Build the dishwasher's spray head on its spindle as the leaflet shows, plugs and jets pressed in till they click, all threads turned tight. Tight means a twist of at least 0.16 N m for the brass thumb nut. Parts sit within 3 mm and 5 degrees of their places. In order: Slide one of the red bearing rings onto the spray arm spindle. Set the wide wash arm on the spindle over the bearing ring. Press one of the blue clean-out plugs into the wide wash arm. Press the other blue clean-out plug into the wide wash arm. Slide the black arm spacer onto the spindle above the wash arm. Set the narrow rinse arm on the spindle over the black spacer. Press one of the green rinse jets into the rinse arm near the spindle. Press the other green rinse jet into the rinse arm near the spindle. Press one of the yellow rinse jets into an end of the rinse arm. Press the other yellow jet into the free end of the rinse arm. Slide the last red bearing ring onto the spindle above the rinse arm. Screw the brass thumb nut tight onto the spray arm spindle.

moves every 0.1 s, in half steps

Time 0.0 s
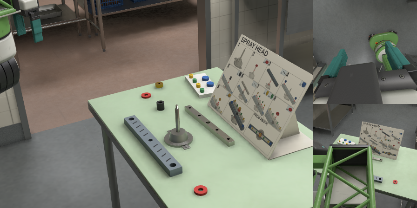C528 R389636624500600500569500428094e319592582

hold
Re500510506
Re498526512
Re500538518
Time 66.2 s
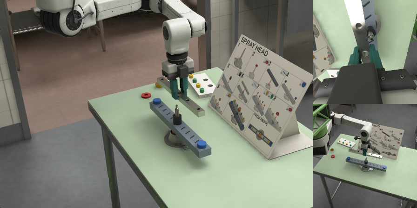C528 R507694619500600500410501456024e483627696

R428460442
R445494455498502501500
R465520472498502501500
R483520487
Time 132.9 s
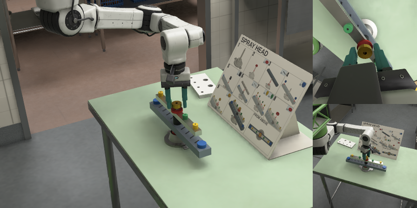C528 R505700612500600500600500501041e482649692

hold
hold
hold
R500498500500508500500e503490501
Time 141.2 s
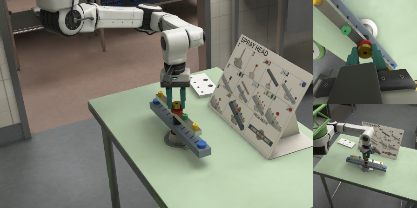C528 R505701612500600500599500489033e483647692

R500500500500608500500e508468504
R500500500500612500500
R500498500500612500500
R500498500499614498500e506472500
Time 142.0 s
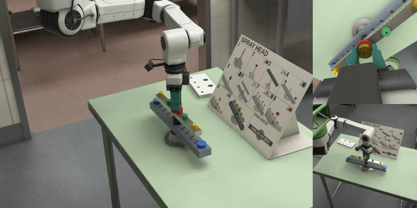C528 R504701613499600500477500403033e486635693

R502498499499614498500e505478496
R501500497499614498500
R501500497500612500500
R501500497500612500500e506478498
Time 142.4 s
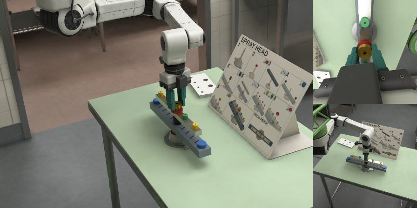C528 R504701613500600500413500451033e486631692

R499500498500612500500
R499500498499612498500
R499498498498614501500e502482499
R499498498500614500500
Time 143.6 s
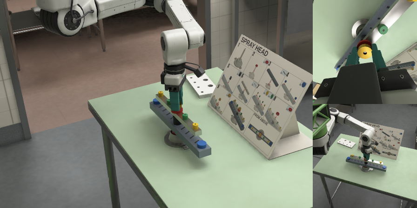C528 R505701613500600500537500593033e488622691

R497498499500614500500e503486495
R498498501500606500500
R498498501500566500500
R498498501500524500500
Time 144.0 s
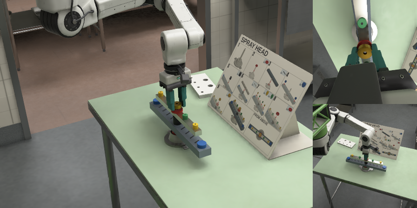C528 R505701612500600500588500548033e488620690

hold
hold
R498498501501500502510
R498498501501500502509
R498498501500500500500
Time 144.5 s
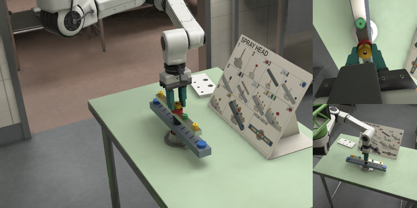C528 R505701612500600500589500546033e488620690

hold
hold
hold
R500500500500492500500
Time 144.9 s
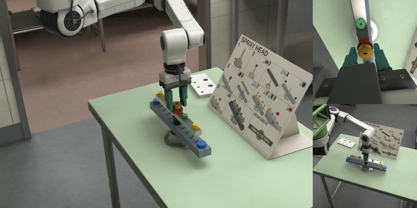C528 R504701613500600500589500546042e488620691

R500500500500454500500e501500497
R500500500500414500500
R500500500500392500500e500506500
R500500500500388500500
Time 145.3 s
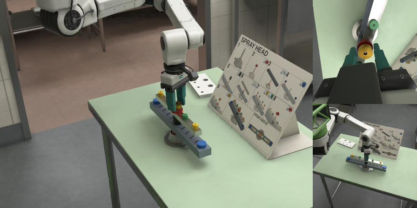C528 R504701613500600500554500584042e488621691

R500498500500388500500
R499500498500388500500e499512504
R500500500500388500500
R499498498500388500500e500506500
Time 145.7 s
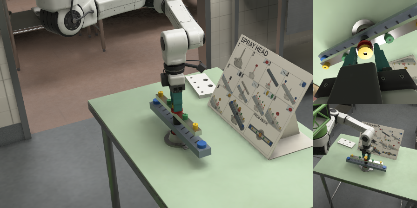C528 R505701612500600500475500597042e488624691

R500498500500386500500
R500500500500386500500
R500500500500388500500e498516501
R500500500500388500500
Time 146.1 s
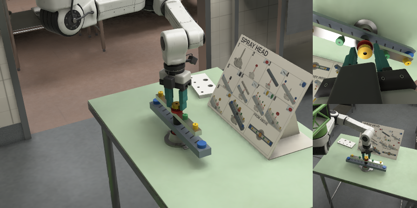C528 R505701613500600500412500547042e487627692

R500500500500388500500e498514501
R500500500500388500500
R500498500500388500500e497514503
R500498500500388500500
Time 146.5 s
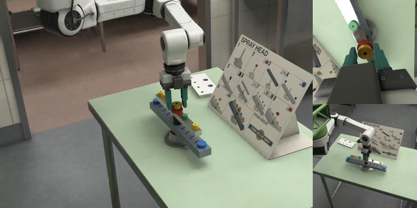C528 R505701613500600500405500468042e487630692

R500500500500388500500e497520499
R499500498500386500500
R500500500500386500500e496520501
R498500501498388501500
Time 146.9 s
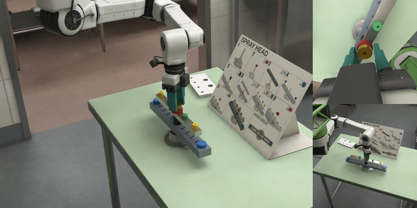C528 R505701612500600500460500409042e486635692

R498500501500388500500e496516501
R499500498500388500500
R501498497500388500500
R500498500500388500500e496522499
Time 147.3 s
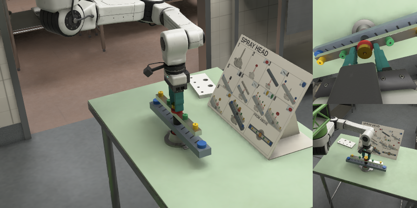C528 R505701612500600500539500408042e485640692

R498500501500388500500
R500500500500388500500
R500500500500386500500e493528498
R500500500500394500500
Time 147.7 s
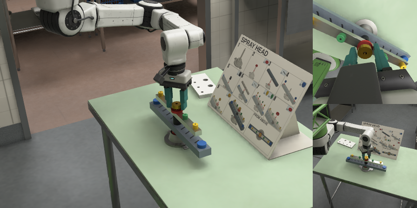C528 R505701613500600500594500466042e483645692

R500498500500434500500
R500500500500476500500
R500500500500496500500
R500500500500500500484
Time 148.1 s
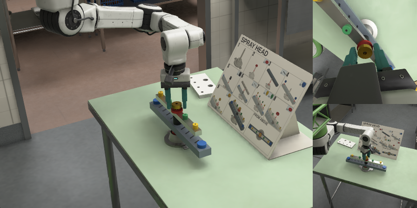C528 R505701613500600500600500496042e483648692

hold
hold
hold
hold
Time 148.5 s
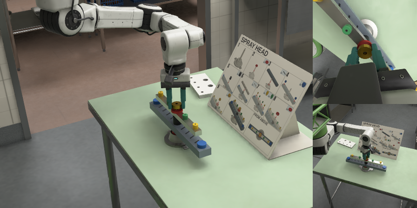C528 R505701613500600500600500495033e483648692

hold
R500498500500508500500
R499498498500546500500e504484505
R499500498500586500490
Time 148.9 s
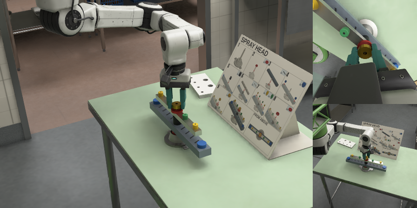C528 R505701613500600500596500473033e483646692

R500500500500608500500e508468504
R500500500500612500500
R500500500500612500500
R500498500500612500500e506474500
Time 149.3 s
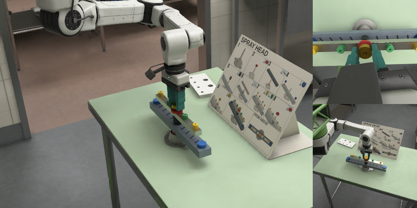C528 R505701613500600500547500412033e484641692

R500500500500614500500
R499500498500614500500e507468502
R499500498500612500500
R499500498500612500500
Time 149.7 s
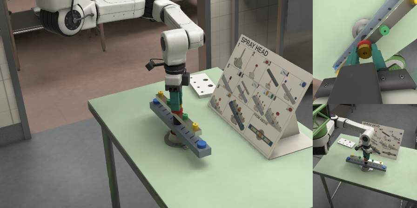C528 R505701613500600500467500405033e486635692

R499500498500612500500e504480501
R500500500500614500500
R499500498500614500500e504476501
R499500498500612500500
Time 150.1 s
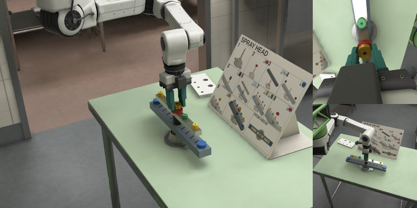C528 R505701613500600500408500460033e487630692

R499500498500612500500
R499500498500612500500e503482501
R499500498500614500500
R499500498500614500500
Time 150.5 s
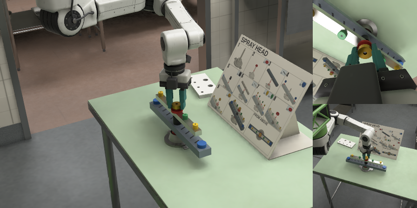C528 R505701613500600500408500540033e487627692

R499498498500612500500e503484497
R499500498500612500500
R499500498500612500500
R499500498500612500500e504486499
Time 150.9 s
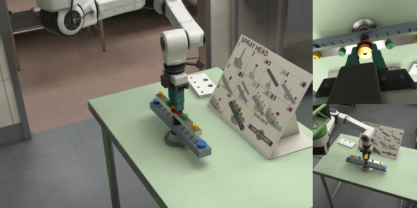C528 R505701613500600500467500594033e488624691

R499500498500614500500
R499500498500614500500
R499500498500612500500e503490497
R499500498500612500500
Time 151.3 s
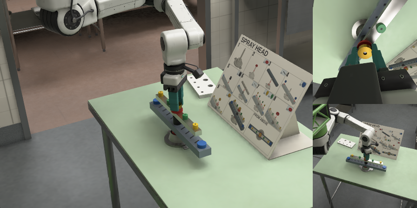C528 R505701613500600500547500589033e488622691

R499500498500614500500
R499498498500606500500e503490495
R499498498500566500500
R499498498500526500500
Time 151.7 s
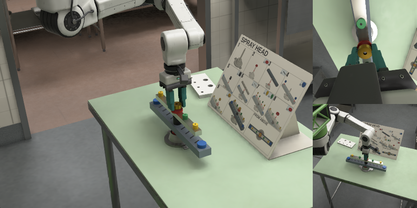C528 R505701613500600500589500546033e488620690

hold
hold
R499498498500498500510
R499498498500498500509
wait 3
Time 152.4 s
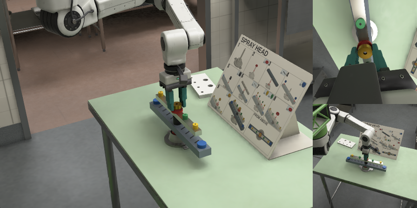C528 R505701612500600500589500545040e489619690

hold
R501500502500492500500
R501500502500458500500
R500500500500422500500e499508503
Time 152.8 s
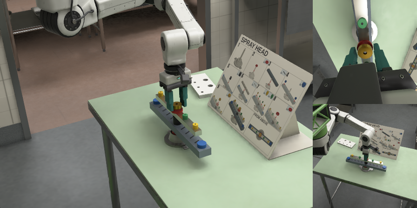C528 R505701612500600500583500556042e488620690

R498500501500402500500
R498500501500398500500e500508500
R500500500500398500500
R500498500500400500500e500506500
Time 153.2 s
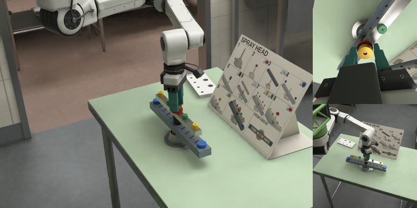C528 R505701612500600500525500597042e488622691

R500500500500400500500
R500498500500398500500e499508498
R500498500500398500500
R500500500500400500500
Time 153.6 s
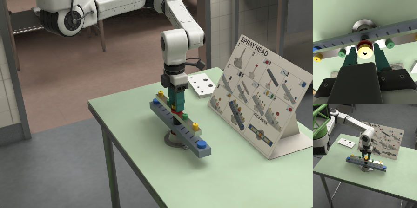C528 R505701613500600500453500588042e488624691

R499500498500400500500e499512503
R500500500500398500500
R500498500500398500500e498512501
R500500500500398500500
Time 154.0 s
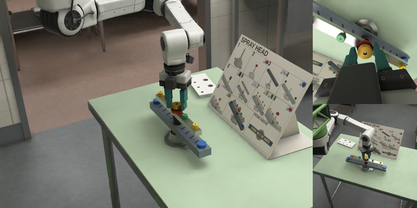C528 R505701613500600500406500533042e487627692

R500500500500398500500e498512501
R498500501500406500500
R500498500500440500500
hold
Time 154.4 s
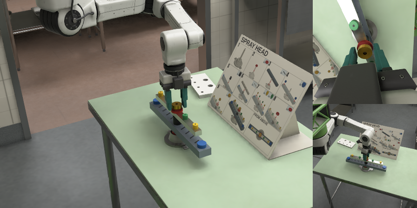C528 R505701613500600500404500472042e487630692

R500500500
R497500499500500500479
hold
R500500500
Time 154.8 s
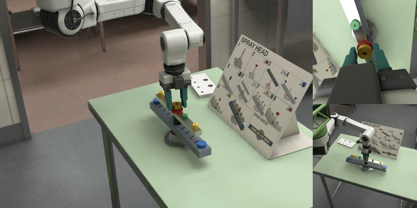C528 R504701612500600500405500470039e487630692

hold
hold
hold
R500500500501508502500
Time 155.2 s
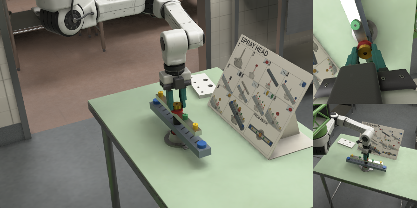C528 R505701612501600500405500470032e487630692

R500500500501542502500e503488501
R500500500500578500500
R500500500500596500500
R500500500500600500500e503484497
